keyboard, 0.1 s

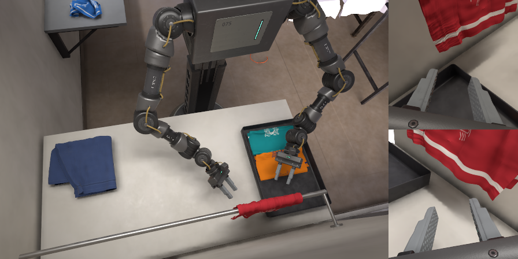R 251 1156 202, 65 34 -68, -51 -46 -73, 46. L 484 1133 258, -30 36 -88, -77 45 45, 44. Base. Camera 2089, 6 91 40, 100 -7 0

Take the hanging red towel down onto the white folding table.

B 8 0 -0.8
